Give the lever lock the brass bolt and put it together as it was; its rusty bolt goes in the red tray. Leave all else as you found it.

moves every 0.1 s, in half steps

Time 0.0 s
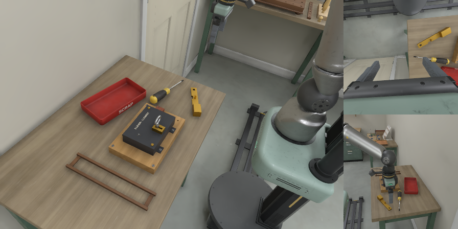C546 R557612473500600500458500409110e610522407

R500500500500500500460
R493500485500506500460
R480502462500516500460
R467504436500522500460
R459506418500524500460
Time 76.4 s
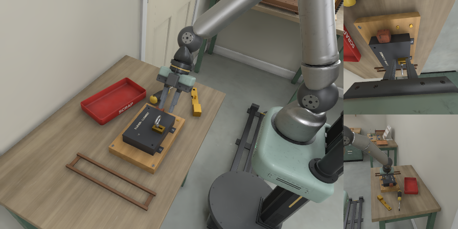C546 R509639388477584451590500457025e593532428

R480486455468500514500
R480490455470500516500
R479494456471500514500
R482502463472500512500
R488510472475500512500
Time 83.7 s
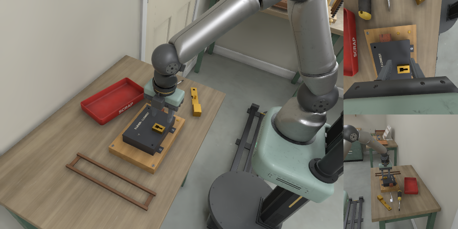C546 R507643382503600507590500457045e578535403

R484520445485500507500
R492526480488500506500
R498526496
R501524498
hold
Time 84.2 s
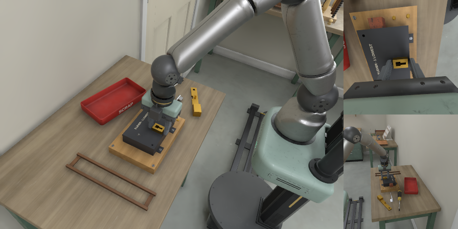C546 R506649376500600500590500457045e574538403

hold
R499500502
hold
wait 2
R500500500500500500460
R500500500500500500460
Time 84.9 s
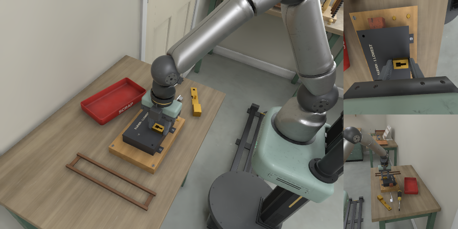C546 R506649377500600500590500457035e574538403

R500500500500500500465
hold
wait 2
R500480500500492500500
R498460496500482500500
R487460476500474500500
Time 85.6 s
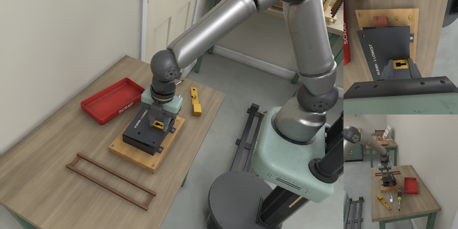C546 R505644376500600500594499466036e576537404

R475472459500468500500
R466484447499464502500
R467492443501464503500
R465496442502464501500
R465498442500464500500
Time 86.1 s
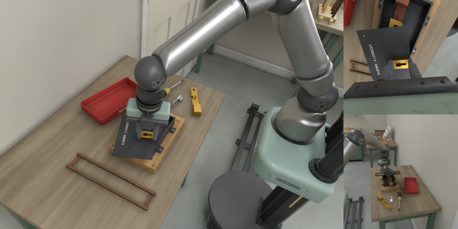C546 R496642361501600500600499500036e568543400

R465500442499464502500
R467502443499464502500
R467502443499464502500
R465504444501464503500
R465506444501464503500
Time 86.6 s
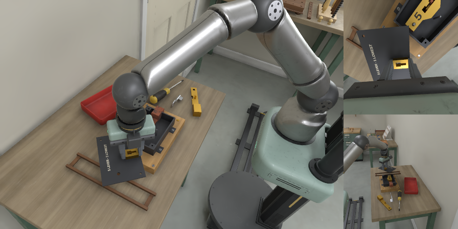C546 R487643345501600500594499534036e558553394

R467508443499464502500
R467508443499464502500
R467510443499464502500
R467514443499464502500
R467518446499464502500
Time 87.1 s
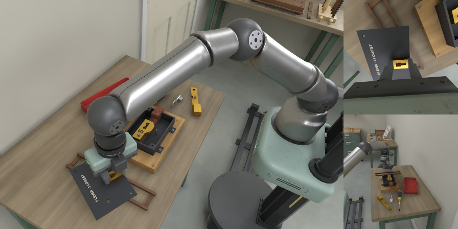C546 R478647329501600500576500565036e549568383

R469522447499464502500
R468526448499464502500
R471534453499466502500
R475540459499466502500
R482546473501470503500
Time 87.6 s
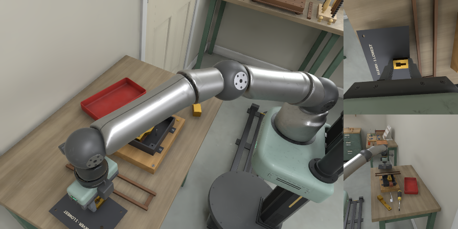C546 R470657316501600500550500587036e544587369

R492546487500476500500
R496526495499486502500
R499506497499496502500
hold
hold
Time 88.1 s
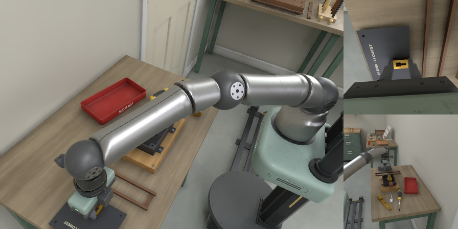C546 R469663315500600500542500591036e543593366

R498502499
R498508499497500501500
R499510502
R499506502
hold
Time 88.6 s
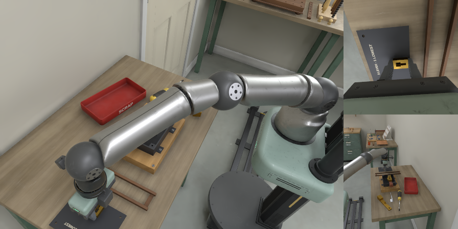C546 R469665315500600499542501591036e543594366

hold
R500500500500500500510
R500500500500500500509
hold
hold
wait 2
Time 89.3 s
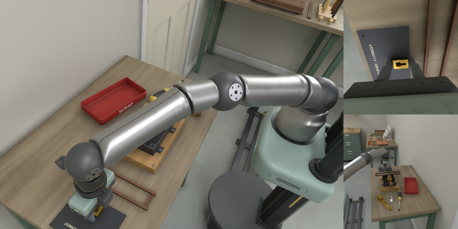C546 R469665315500600499542500591045e543594366

R500478500500506500500
R502458504500512500500
R506452516500522500500
R510458528500532500500
R514464539500536500500
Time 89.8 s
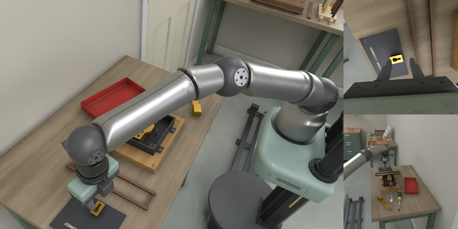C546 R471655320500600499560501580045e544586370

R518472544500536500494
R517478549500536500500
R517482549501536498500
R519484550501536498500
R519488550500536500500
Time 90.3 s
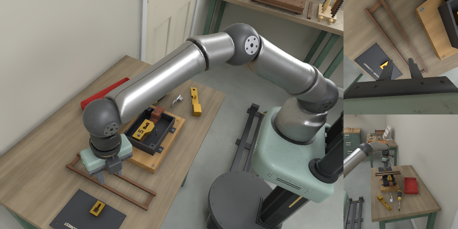C546 R476649333500600500584500555039e548570382

R521488551500536500500
R521490551498536499500
R518492551498536499500
R518494551501536498500e518470534
R520496548501536498500
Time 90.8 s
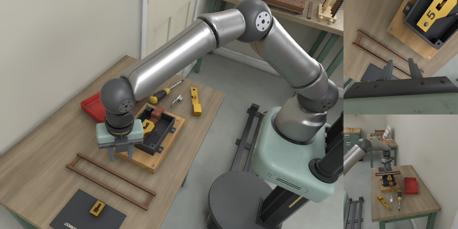C546 R481647347500600499597500523039e553559392

R521496551500536500500
R520498552500534500500
R518498551501534498500
R520500552501536498500
R521500551500536500500
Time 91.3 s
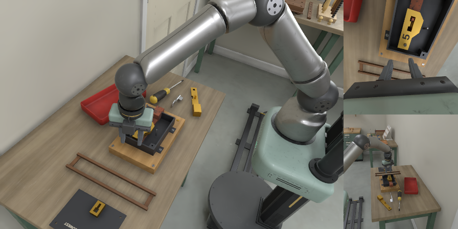C546 R487647362500600500599500488039e559551399

R521502551500536500500
R517506549500536500500
R514514539500534500500
R512524528501530498500
R505526513501518498500
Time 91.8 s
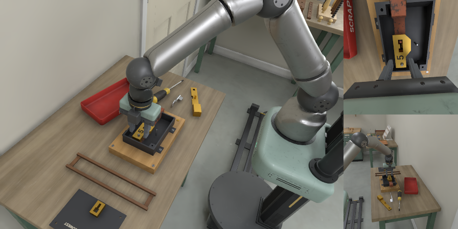C546 R491651372500600500591500458039e564547402

R501524503
R500524500
R500524500
R500514500
hold
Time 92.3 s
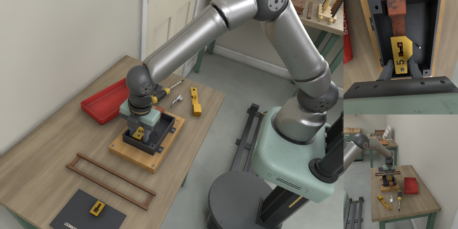C546 R491656372500600500591500458039e562549402

hold
hold
R500500500500500500461
hold
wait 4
R500484500
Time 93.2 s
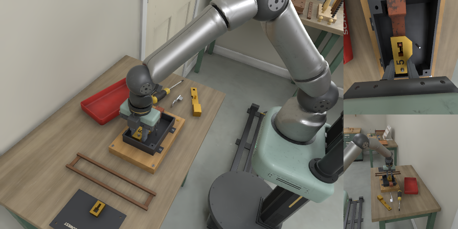C546 R491656372500600500591500458028e562549402

R500468500
R500454500
R497454493
R482464463
R468476430
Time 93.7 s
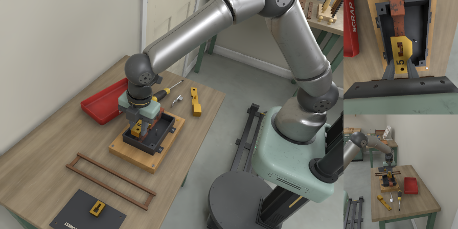C546 R489646369500600500591500457028e564547400

R460492409
R458502406
R458514406
R459522408
R461536415
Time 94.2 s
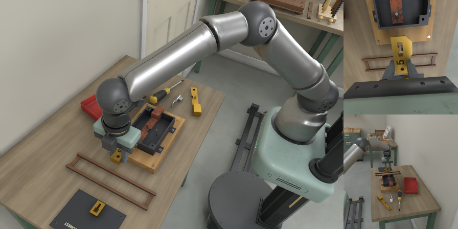C546 R478648343500600500591500458028e553561385

R466548423
R478556448
R490554476
R496530495
hold
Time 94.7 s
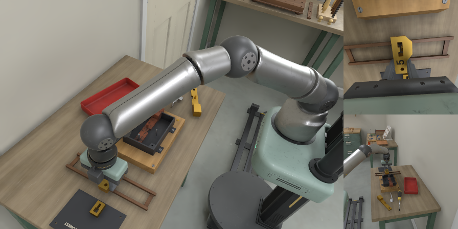C546 R472661331500600500591500458028e547575376

R502498501
hold
hold
hold
R501502503
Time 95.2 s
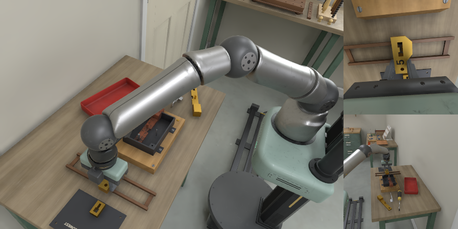C546 R473661331500600500591500458028e547575376

R499508504
R499508504
R499506504
hold
hold
hold
